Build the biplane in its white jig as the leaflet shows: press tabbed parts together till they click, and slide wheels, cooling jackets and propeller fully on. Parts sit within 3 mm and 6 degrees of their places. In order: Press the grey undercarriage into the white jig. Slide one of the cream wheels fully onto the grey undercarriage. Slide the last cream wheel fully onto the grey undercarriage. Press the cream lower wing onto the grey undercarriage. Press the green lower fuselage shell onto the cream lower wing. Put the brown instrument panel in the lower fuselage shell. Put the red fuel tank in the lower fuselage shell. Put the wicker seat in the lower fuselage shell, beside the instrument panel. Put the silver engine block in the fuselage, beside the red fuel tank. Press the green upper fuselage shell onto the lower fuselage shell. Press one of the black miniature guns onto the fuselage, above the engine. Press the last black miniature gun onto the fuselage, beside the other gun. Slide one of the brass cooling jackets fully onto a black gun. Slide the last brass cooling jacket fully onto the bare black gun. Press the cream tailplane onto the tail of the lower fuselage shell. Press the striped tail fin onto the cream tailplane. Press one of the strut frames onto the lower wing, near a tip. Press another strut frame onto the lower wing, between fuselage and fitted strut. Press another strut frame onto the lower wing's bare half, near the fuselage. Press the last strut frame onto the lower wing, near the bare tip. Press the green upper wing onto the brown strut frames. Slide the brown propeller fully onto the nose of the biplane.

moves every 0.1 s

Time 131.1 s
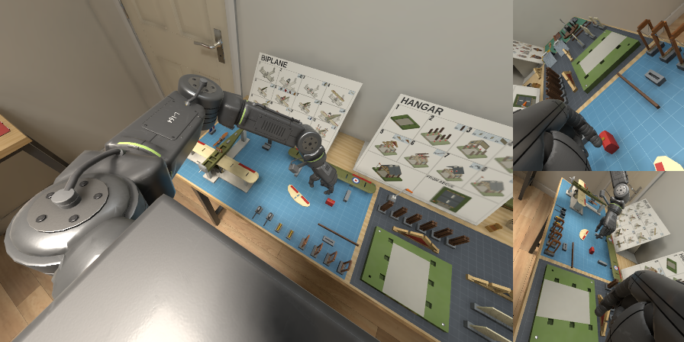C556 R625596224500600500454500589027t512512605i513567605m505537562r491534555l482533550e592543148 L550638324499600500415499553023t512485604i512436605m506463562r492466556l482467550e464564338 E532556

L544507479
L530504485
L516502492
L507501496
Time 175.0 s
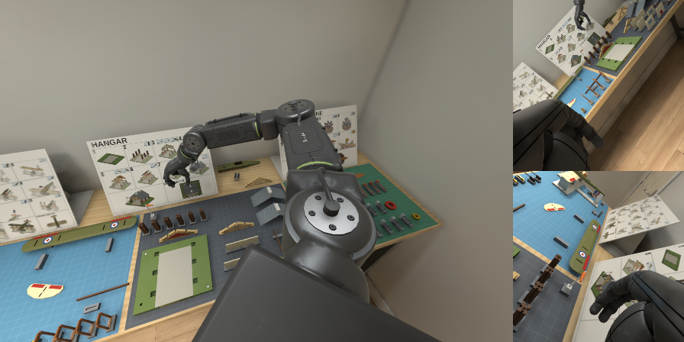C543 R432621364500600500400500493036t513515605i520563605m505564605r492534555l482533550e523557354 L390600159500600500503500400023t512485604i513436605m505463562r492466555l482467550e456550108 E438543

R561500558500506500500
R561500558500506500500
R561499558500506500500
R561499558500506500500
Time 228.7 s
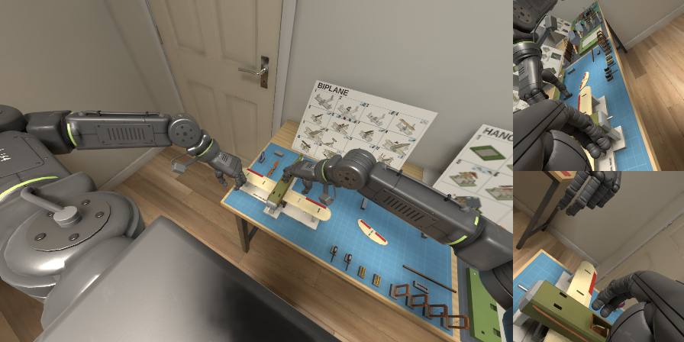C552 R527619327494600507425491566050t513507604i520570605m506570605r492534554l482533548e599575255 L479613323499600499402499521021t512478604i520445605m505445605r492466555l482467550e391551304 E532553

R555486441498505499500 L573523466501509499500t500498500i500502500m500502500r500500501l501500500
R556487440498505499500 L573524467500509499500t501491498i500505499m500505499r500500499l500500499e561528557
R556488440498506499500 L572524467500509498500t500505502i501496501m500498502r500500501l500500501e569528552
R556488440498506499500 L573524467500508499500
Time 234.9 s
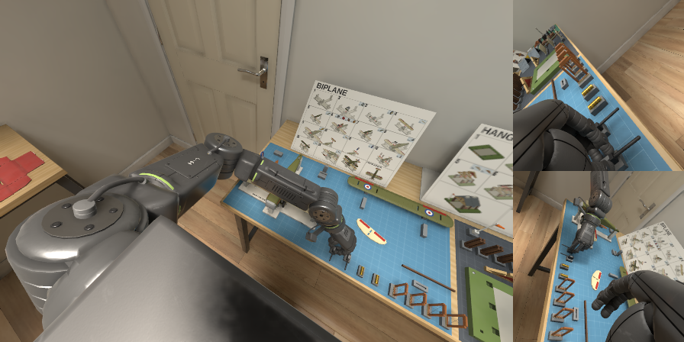C552 R626597225500600499452500588050t513508604i520570605m505570605r492534555l482533550e594541149 L559651290499600500414499552003t513468604i520453606m505452605r492466554l482467549e474586328 E532553

Lr500500498
L498497499m499506497r500500498l500500498
L498493499
L498486500t502489496r500500498l500500498
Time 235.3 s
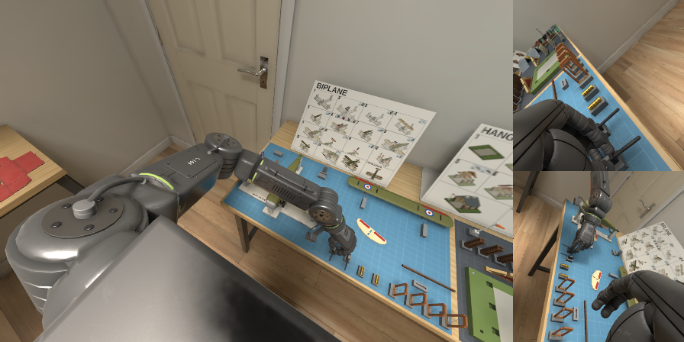C552 R626597225500600499452500588050t513508604i520570605m505570605r492534555l482533550e594541149 L559651290499600500414499552003t513468604i521453605m505452605r492466551l482467546e474586328 E532553

L499479500
L499476500r500500498l500499498
L499476499
L499482500
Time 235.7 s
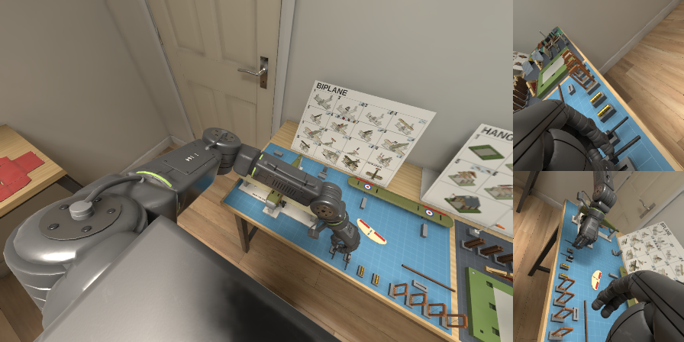C552 R626597225500600499452500588050t513508604i520570605m505570605r492534555l482533550e594541149 L559644290499600500414499552003t513468604i521454605m505452605r492466549l482466544e473583329 E532553

L499489499m500505498r500499499l500499499
hold
hold
Lr499499499
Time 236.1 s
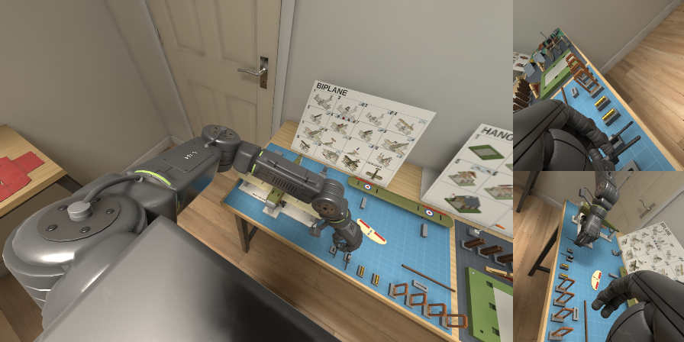C552 R626597225500600499452500588050t513508604i520570605m505570605r492534555l482533550e594541149 L559642290499600500414499552003t513468604i521454605m505452605r492465548l482465543e473581330 E532553

hold
L498499500
L495495503e497494504
L490490507
L481481515
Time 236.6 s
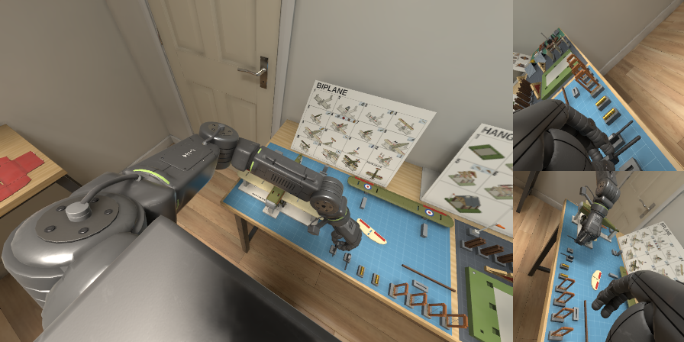C552 R626597225500600499452500588050t513508604i520570605m505570605r492534555l482533550e594541149 L558640290499600500414499552003t513468604i521454605m505452605r491464547l482465543e472580331 E532553

L471473523500499500500
L458469532500499499500
L448470541500498499500
L440473547500498499500
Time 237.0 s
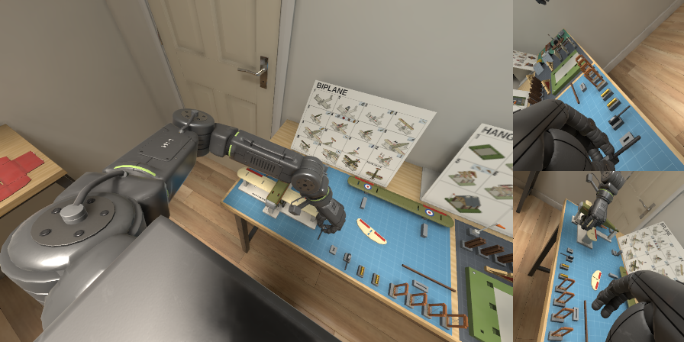C552 R626596225500600500452500588050t513508604i520570605m505570605r492534555l482533550e594541149 L545630301500600500414500550003t513468604i521454605m505452605r491464547l482465543e458574335 E532553

L436476550500498499500e427474502
L435478551500498499500e427476495
L435479551500497499500e430476489
L438482549
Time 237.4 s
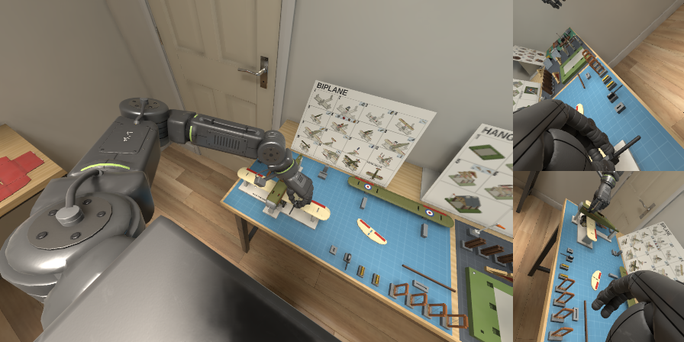C552 R626596225500600500452500588050t513508604i520570605m505570605r492534555l482533550e594541149 L525624318502600501412501548003t513468604i521454605m505452605r491464547l482465543e435566335 E532553

L443487544499498499500
L458497532
L474507519500499500500
L488510509
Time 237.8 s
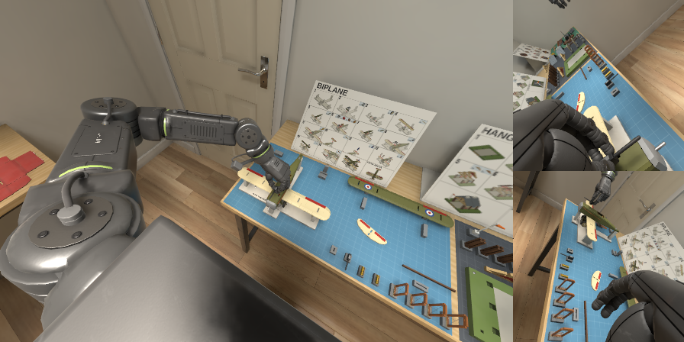C552 R626596225500600499452500588050t513508604i520570605m505570605r492534555l482533550e595541149 L512623328503600500412502547003t513468604i521454605m505452605r491464547l482465543e421563330 E532553

hold
hold
hold
hold
L498502500499499500500
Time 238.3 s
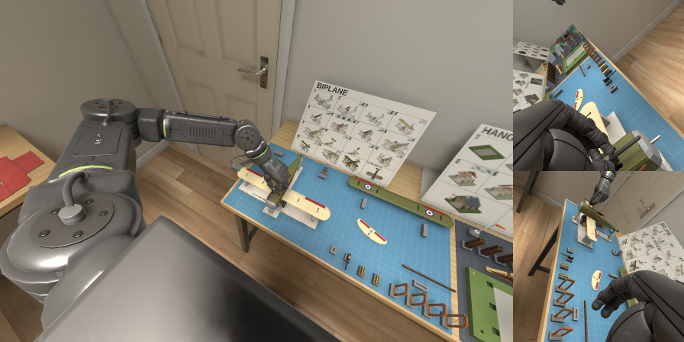C552 R626597225500600499452500588050t513508604i520570605m505570605r492534555l482533550e595541149 L512624328502600500411502546003t513468604i521454605m505452605r491464547l482465543e420563329 E532553

L497503500
L497503500
hold
L498502499
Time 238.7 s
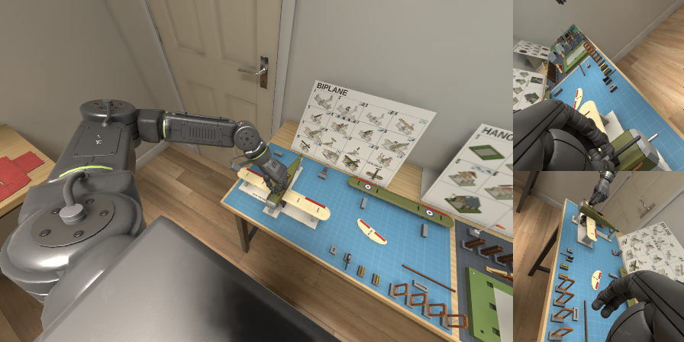C552 R626597225500600499452500588050t513508604i520570605m505570605r492534555l482533550e595541149 L511625328502600499411502546003t513468604i521454605m505452605r491464547l482465543e420564329 E532553

L499503499
L499504499
L499504500
hold
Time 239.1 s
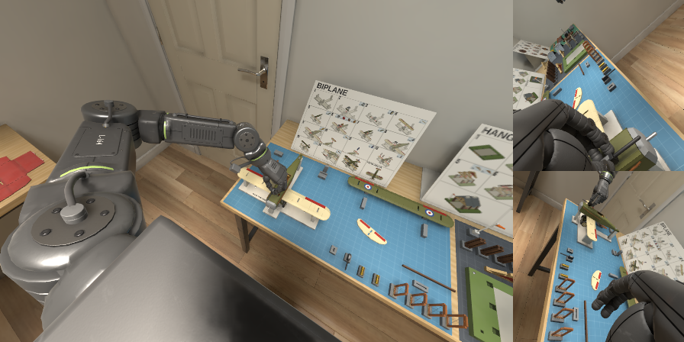C552 R626597225500600499452500588050t513508604i520570605m505570605r492534555l482533550e595541149 L511626328502600499411502546003t513468604i521454605m505452605r491464547l482465543e420564329 E532553

hold
hold
hold
Lt503483493i497509496m499509495
Lt504480492i497511496m499510495
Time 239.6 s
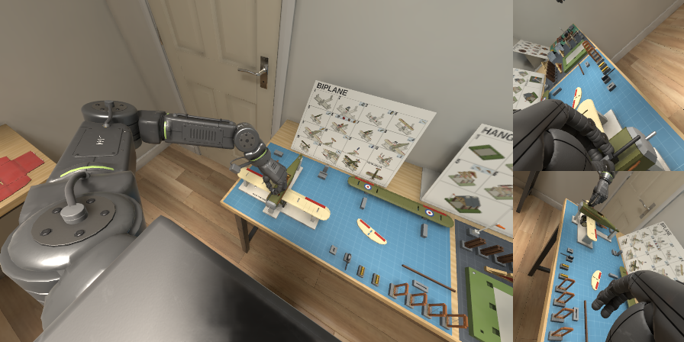C552 R626597225500600499452500588050t513508604i520570605m505570605r492534555l482533550e595541149 L511627328502600499411502546002t513468604i520454605m505453605r491464547l482465543e420564329 E532553

hold
hold
L499500499500500499500
hold
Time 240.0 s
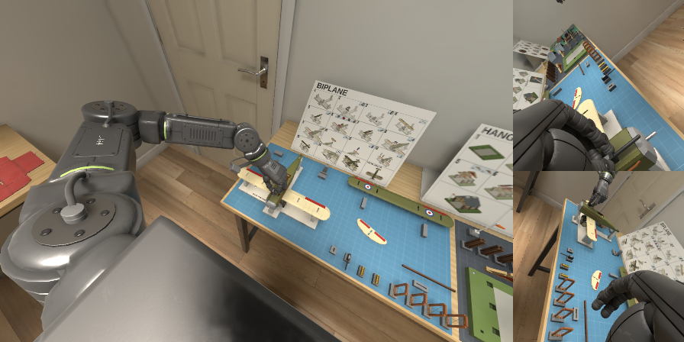C552 R626597225500600499452500588050t513508604i520570605m505570605r492534555l482533550e595541149 L511627328502600499411502546002t513467604i521454606m505453605r491464547l482465543e420564329 E532553

L499501499
L499502499
L499503500
L499504500
L499505500
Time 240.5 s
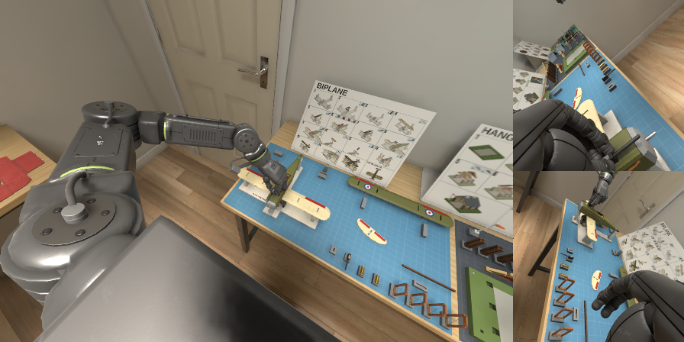C552 R626597225500600499452500588050t513508604i520570605m505570605r492534555l482533550e595541149 L511627328503600499411503546002t513467604i521454606m505453605r491464547l482465543e420564329 E532553

L499506500
L499508500
L499509500
hold
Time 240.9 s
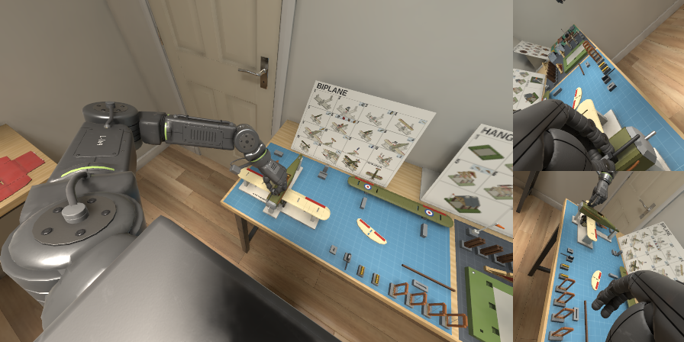C552 R626597226500600500452500588050t513508604i520570605m505570605r492534555l482533550e595541150 L511627329503600500411503546002t513468604i521454606m505453604r491464547l482465543e421565330 E532553

hold
Lt502480491
hold
hold
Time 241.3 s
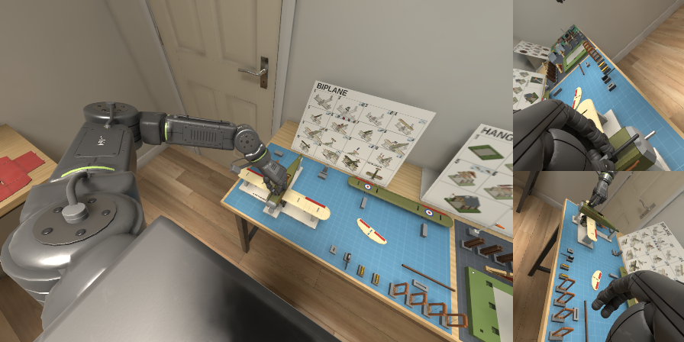C552 R626597226500600500452500588050t513508604i520570605m505570605r492534555l482533550e595541150 L512628329503600500411503546002t513468604i521454606m505453604r491464547l482465543e421565330 E532553

L499505500
L499503500
L499501500
L499499500
L499497500
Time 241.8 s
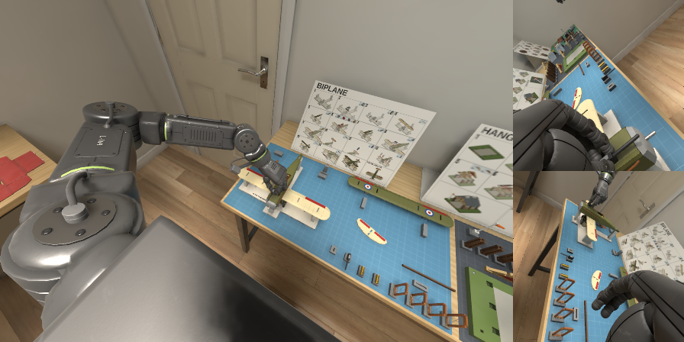C552 R626597225500600499452500588050t513508604i520570605m505570605r492534555l482533550e595541149 L511627328503600499411503546002t513468604i521454606m505453604r491464547l482465543e420565329 E532553

L499496500
hold
L499497499
hold
hold
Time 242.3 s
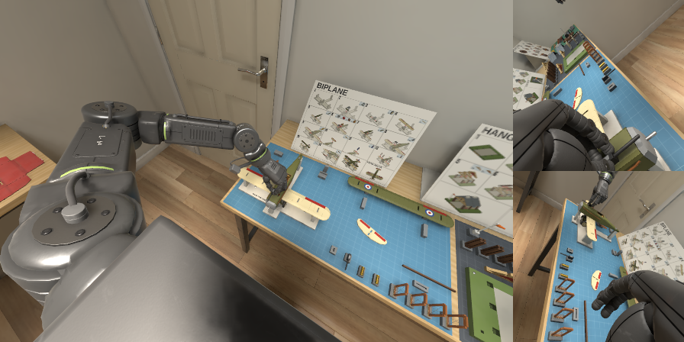C552 R626596225500600499452501588050t513508604i520570605m505570605r492534555l482533550e595541149 L511627328503600499411503546002t513468604i520453606m505453605r491464547l482465543e420565329 E532553

L499498499t501485494i497508496m500507496
L499499499t500495498i499503499m500503499
Lt500501500i500499500m500499500
L499498500t500501500i501499500m500499500
L499493500t500501500i500498500m500498500
L499487499t500502500i500498500m500498500
L503480496t500505500i500494500m500495500r500500501l500501501
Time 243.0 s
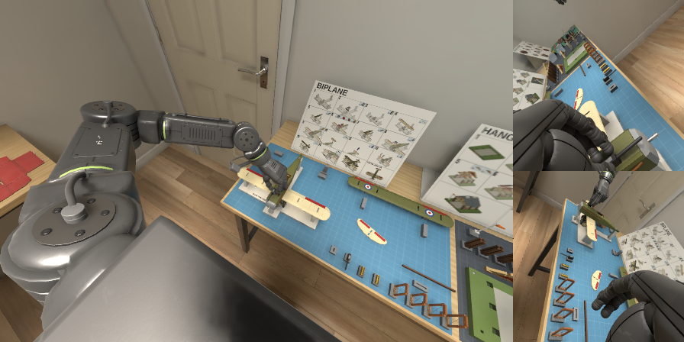C552 R626597225500600499452500588050t513508604i520570605m505570605r492534555l482533550e595541149 L511625328503600499411503546007t513470604i521451606m505450605r491464547l482465543e420564329 E532553

L510479491m500496500r500501504l500500502
L525489479500501500500i499497500r500501503l500502504e522497511
L540503468500502500500r500501506l500501502
L550515460l501502503
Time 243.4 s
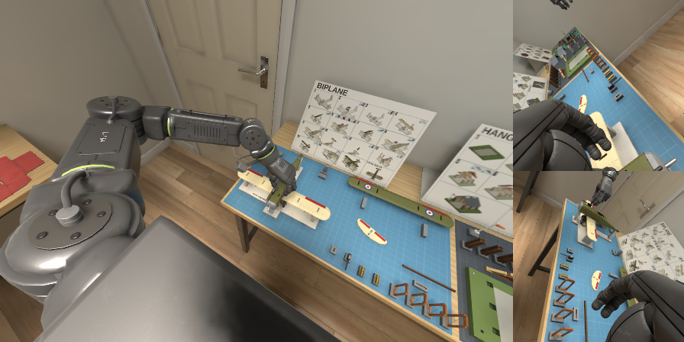C552 R626596225500600499452501588050t513508604i520570605m505570605r492534555l482533550e595541149 L518621323502600499411502546016t513475604i520446606m505446605r491466551l481467546e425563332 E532553

L556520456500502500500
L557522454500502500500l501501502
L557523453500503500500r500500501
L557523453l500500501e570522500
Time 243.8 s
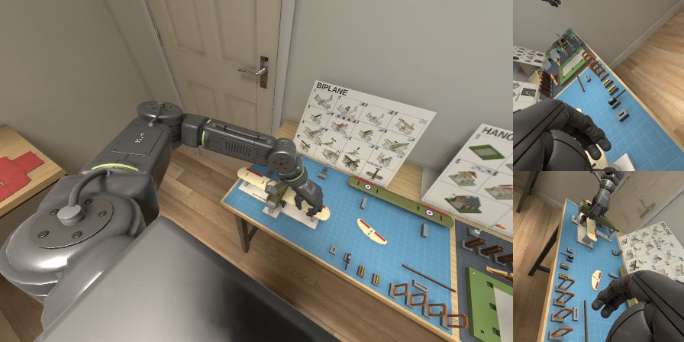C552 R626596225500600499452501588050t513508604i520570605m505570605r492534555l482533550e594541149 L536628309501600499413502549016t513475604i520446606m505446605r491466555l482468548e445570336 E532553

L557523454501502500500
L558523454501502500500l500500501
L556523454501502500500
L552521458500502499500
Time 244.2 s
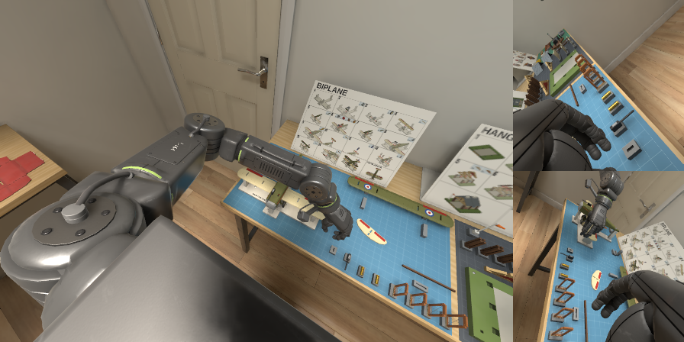C552 R626597225500600499452501588050t513508604i520570605m505570605r492534555l482533550e594541149 L552635297500600500414500551016t513475604i520446606m505446605r491466555l482468549e467577333 E532553

L545518463500502499500l500499501
L533513472
L522509480
L512505489
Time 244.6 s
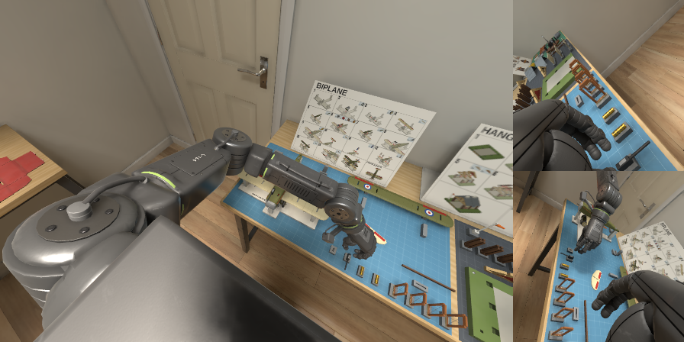C552 R626597225500600499452500588050t513508604i520570605m505570605r492534555l482533550e594541149 L566640286500600499415500552016t513475604i520446606m505446605r491466555l482467550e481582327 E532553

hold
hold
hold
hold
L499501500
